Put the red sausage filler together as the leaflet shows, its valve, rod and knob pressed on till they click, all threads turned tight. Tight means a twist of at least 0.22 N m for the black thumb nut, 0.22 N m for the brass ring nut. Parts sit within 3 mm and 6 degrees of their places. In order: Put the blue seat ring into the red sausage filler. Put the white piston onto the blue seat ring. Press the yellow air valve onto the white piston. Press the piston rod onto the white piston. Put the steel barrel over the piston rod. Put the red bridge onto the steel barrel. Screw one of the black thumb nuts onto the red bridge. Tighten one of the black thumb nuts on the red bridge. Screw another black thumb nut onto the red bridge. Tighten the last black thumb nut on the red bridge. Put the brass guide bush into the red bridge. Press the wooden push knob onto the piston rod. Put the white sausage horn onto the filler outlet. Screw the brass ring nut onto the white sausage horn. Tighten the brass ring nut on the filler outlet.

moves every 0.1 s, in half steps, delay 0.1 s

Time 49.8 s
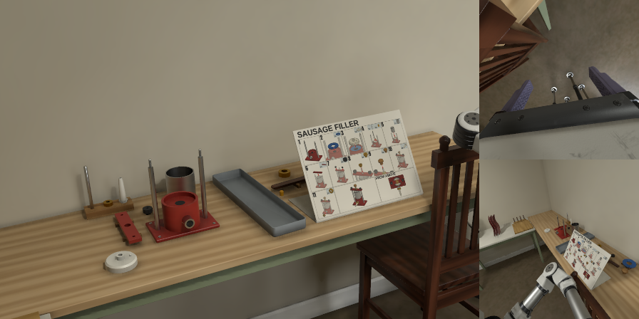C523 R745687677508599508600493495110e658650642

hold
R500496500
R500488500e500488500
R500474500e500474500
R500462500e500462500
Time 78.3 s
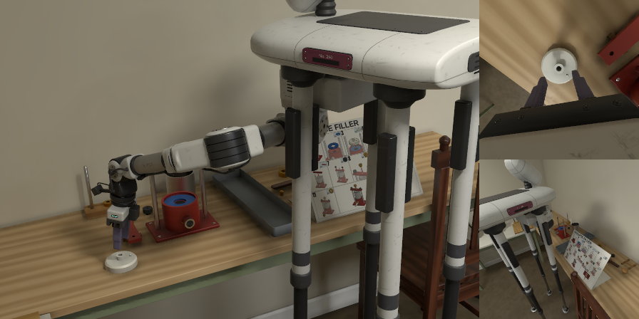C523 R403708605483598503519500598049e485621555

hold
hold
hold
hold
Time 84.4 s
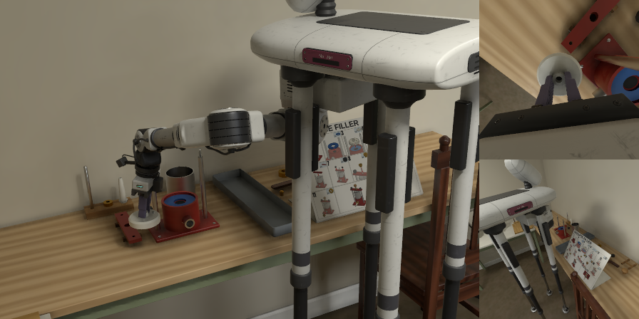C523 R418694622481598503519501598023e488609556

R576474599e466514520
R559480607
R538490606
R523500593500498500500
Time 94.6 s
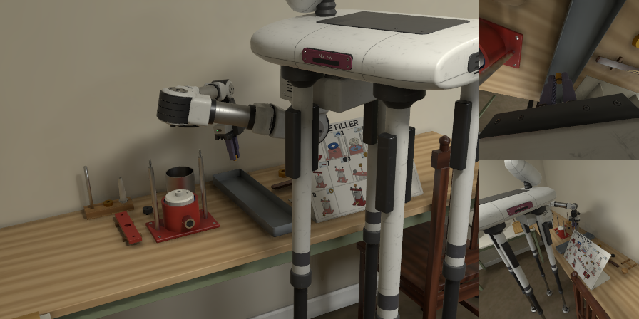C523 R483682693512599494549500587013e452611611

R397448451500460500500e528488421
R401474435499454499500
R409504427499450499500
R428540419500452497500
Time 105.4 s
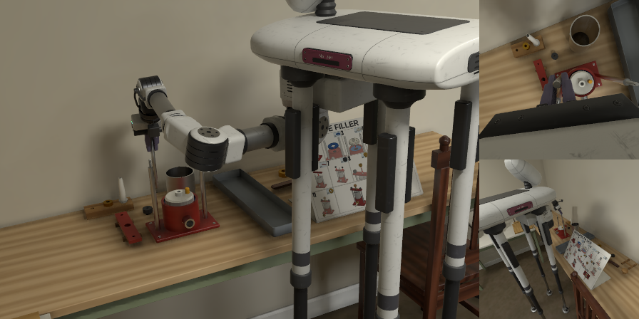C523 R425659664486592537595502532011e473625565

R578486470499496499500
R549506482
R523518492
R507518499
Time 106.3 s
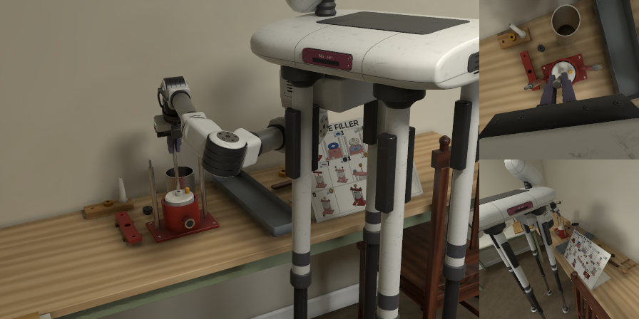C523 R440660659486592536594501533011e483625556

R500500500
R500504503501500501500
R500508503
R500512500
R500512500
R500512500
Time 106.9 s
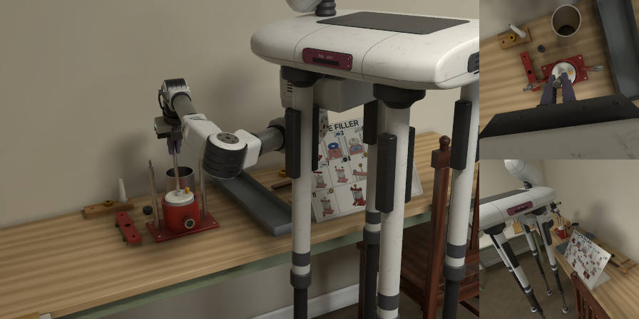C523 R440662659485592537594501533011e483626556

R501510501
R500510500
R500510500
R500512500
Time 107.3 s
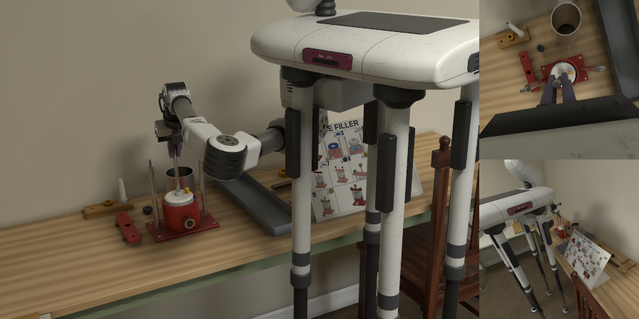C523 R440664659486592537594501534011e483627555

R500514500
R500520500
R499524501
R499500501500500500500
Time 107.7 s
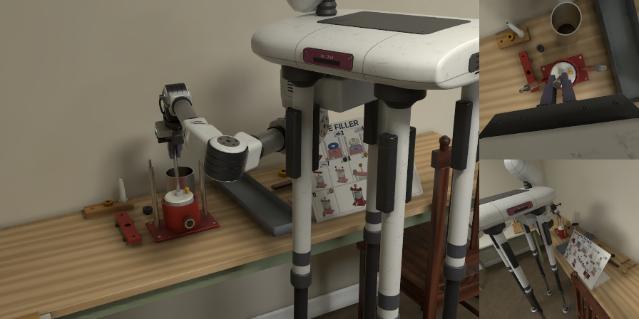C523 R440665659485592537594502534011e484628555

hold
hold
hold
hold
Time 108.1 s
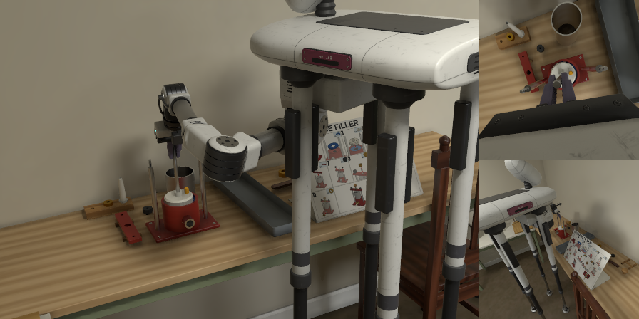C523 R440665659486592537594501534011e483628555

hold
hold
R500500500499500499510
hold
hold
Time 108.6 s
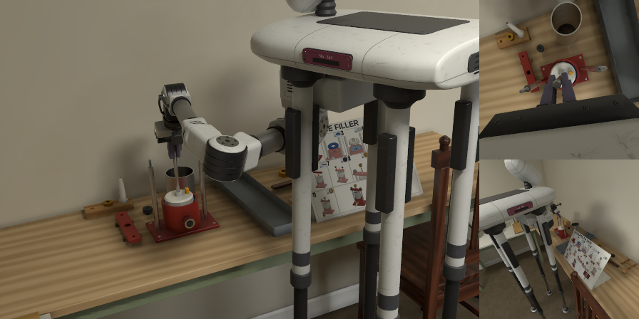C523 R440665659486592537594501534011e483627555

hold
hold
hold
R501488496501500501500
R503476492
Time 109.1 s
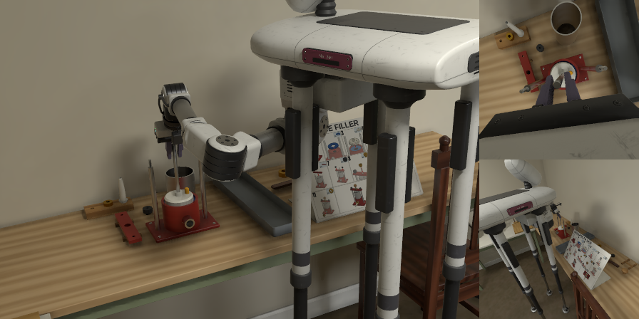C523 R440665659486592537594501534021e483627555

R506460489501498501500
R508450494500494500522
R506452525499478499500
R504468561497462497540
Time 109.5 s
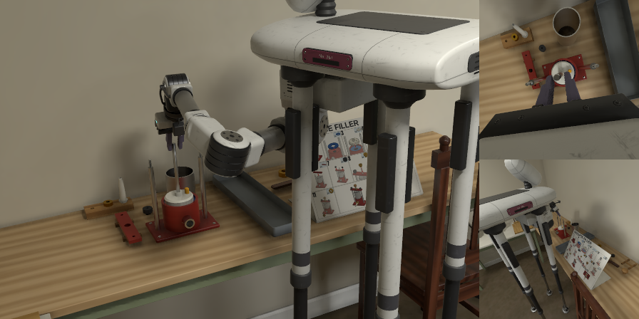C523 R441656658484592537593501537021e485624554

R503510588499452499539
R503550596499452499539
R503576596500458500500
R501584592501462501528
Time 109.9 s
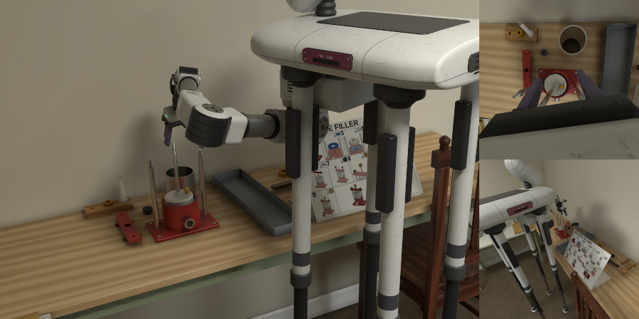C523 R442660676475592529577501564074e474611567

R503590588501462501500
R503590585503460503516
R500584574503462503500
R499574561503468503500
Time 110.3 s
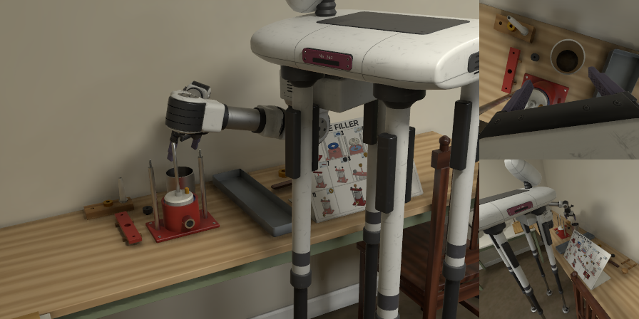C523 R442676692468592523559500581108e460610588

R493562541503480503500
R490554527501490501500
R486544514
R489534508
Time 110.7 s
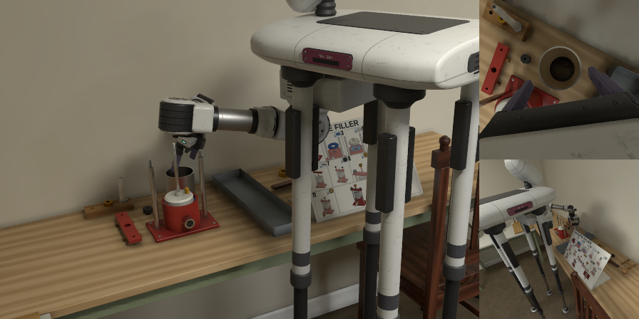C523 R440690702463591519545500589108e453616602

R492518503
hold
hold
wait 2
R499508501
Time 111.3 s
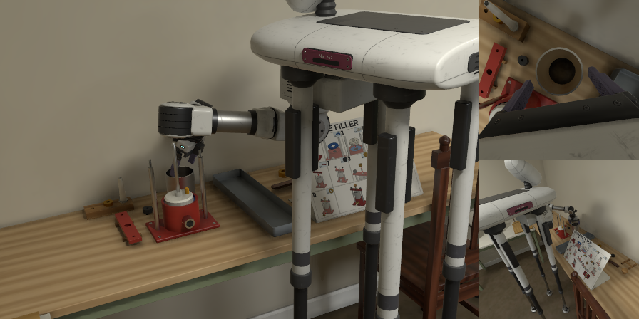C523 R439693702463591519545500589108e452619604

R494518503
R492526506
R490530504499500501500
R490528504
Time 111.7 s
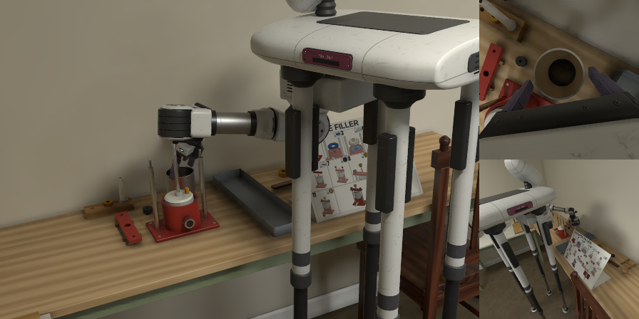C523 R438697703463591519545500589108e451621604

R490522504
R493518504
R494514503
R497510503
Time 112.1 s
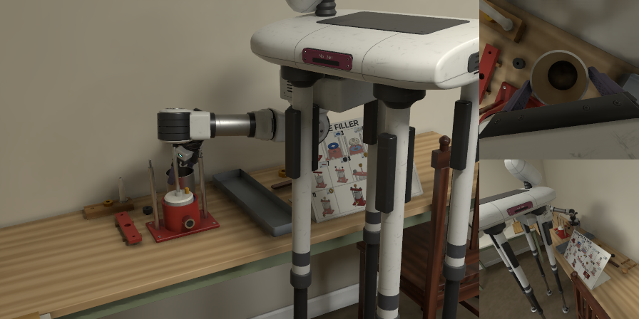C523 R436701704462591518545500589108e450623606

hold
hold
R500500500500502500479
hold
R499500499500500500500
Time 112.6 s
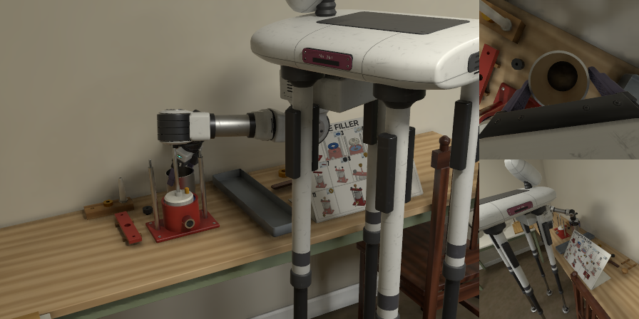C523 R436703704462591519545500589108e450624607

hold
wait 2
R500498500
R501490499
R501480499
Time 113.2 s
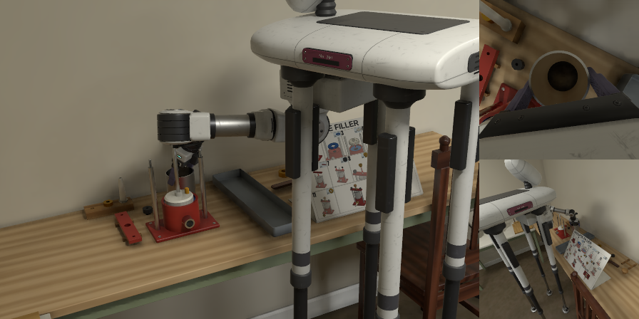C523 R436703704462591519545500589099e450624606

R500464500
R500456503
R501456501
R501464499
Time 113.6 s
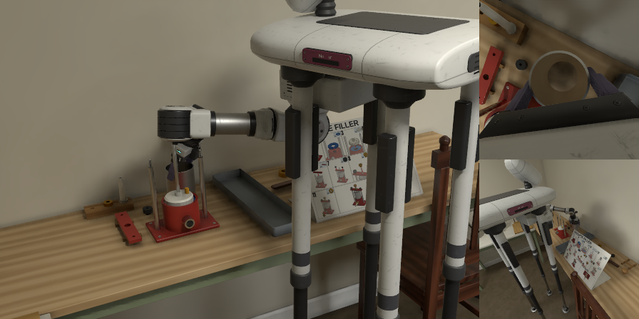C523 R436697704463591519545500589099e451621606

R500478497
hold
hold
R500486497
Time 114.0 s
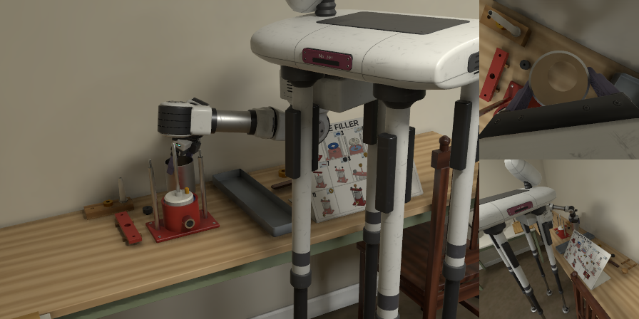C523 R436693704463591519545500589099e451619605

R501468490500496500500
R503440480501494501500
R503416472501492501500
R503394463500490500500
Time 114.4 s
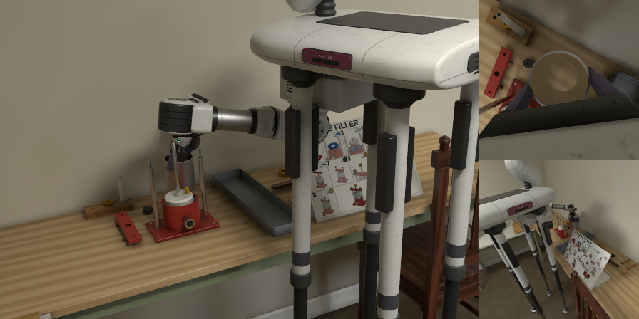C523 R436689703462591518544500590099e453615603

R501380459500488500500
R503372458500488500500e531454458
R504370456500488500500e524478462
R504372453500490500500e524482465
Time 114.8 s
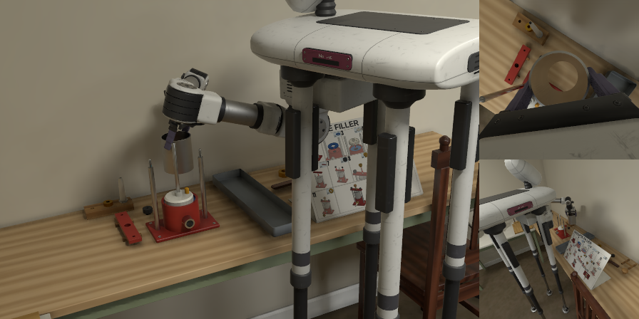C523 R437664694461591515536500593099e459604594

R503376449500490500500e520494466
R503380438501488501500e524492462
R504390425501486501500e533486453
R507418402499484501500
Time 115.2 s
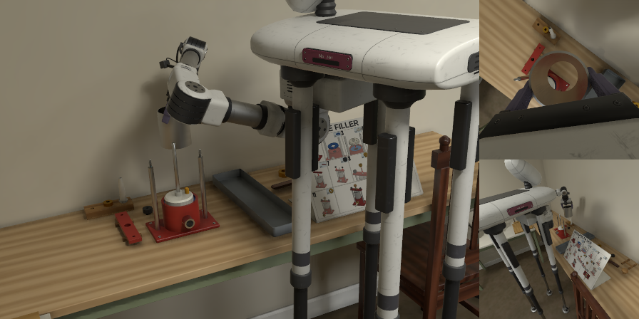C523 R438638683460591513529500596099e463602587

R510456388499484501500e564490417
R507508402500486500500e559510418
R504552431500492500500e542530435
R501584465500496500500
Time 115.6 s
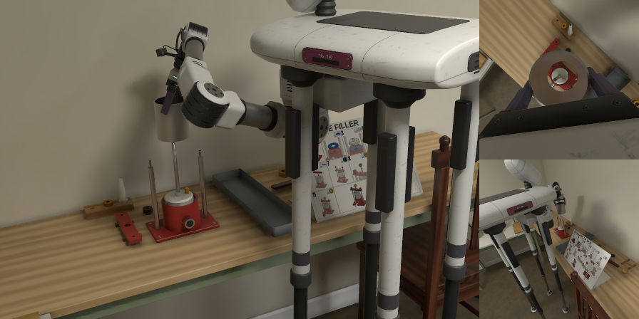C523 R440628665458591509520500598099e474601572

R501596487
R501600499
R501598499
R501596499
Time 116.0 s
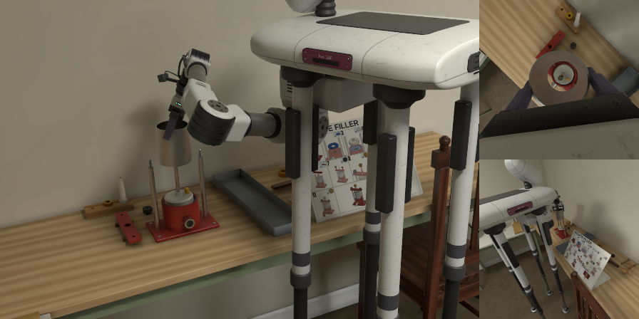C523 R440648659458590508517500598099e476610566

R503592500
R501576501
R501556501
R500536500
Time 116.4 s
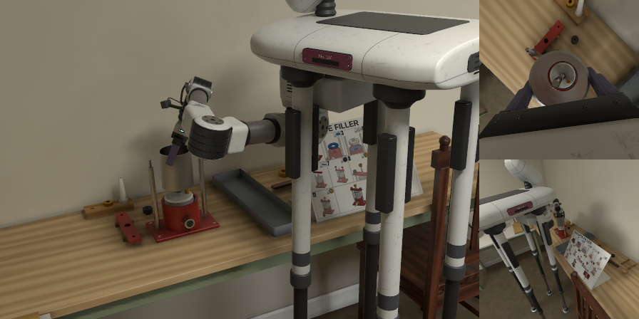C523 R440666659458591507517500598099e475618564

R501522499
R501508499
hold
hold
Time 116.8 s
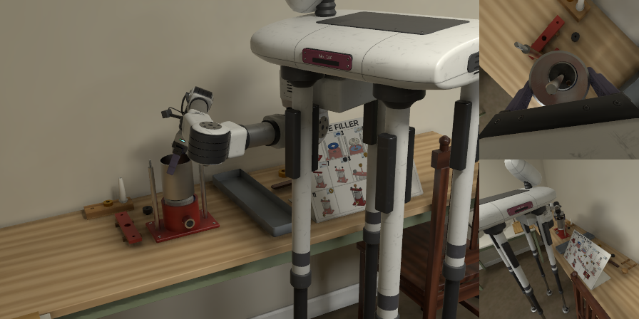C523 R439673659458591507517500598099e474621564

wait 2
R500500500
R500504500
R500506500499500499500
R500506500
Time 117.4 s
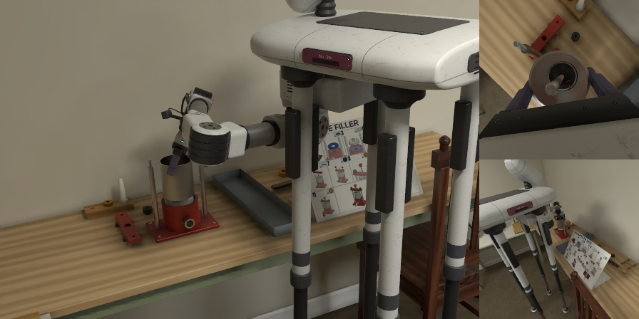C523 R439674659458591507517500598099e474621564

R499508499
R500508500
R500508500
R503506500
